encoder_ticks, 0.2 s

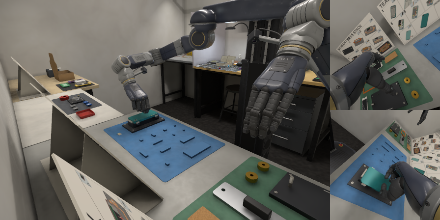R joints 70 71 -89 88 108 -79 -75, 426 -252 52, 0 2 -100, 0 100 2, 7, tips 17 30 107, 18 61 108, 7 44 74, -10 40 66, -21 39 60. L joints 59 55 -47 123 48 -110 27, 430 268 193, 0 0 -100, -100 0 0, 96, tips 15 12 123, 21 -106 124, 4 -106 125, -13 -107 122, -28 -104 102. Torso joints 529. Base. Camera 836 436 386, -57 -73 -38, -77 63 -5
2839,2858,1032,3054,3272,1154,1197,7,17,30,107,18,61,108,7,44,74,-10,40,66,-21,39,60,2718,2672,1508,3448,2593,798,2352,96,15,12,123,21,-106,124,4,-106,125,-13,-107,122,-28,-104,102,529,0,0,2048

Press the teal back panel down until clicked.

2837,2858,1028,3053,3264,1157,1198,3,17,32,107,17,61,108,6,44,74,-11,40,66,-22,39,60,2718,2672,1508,3448,2593,798,2352,96,15,12,123,21,-106,124,4,-106,125,-13,-107,122,-28,-104,102,529,0,0,2048
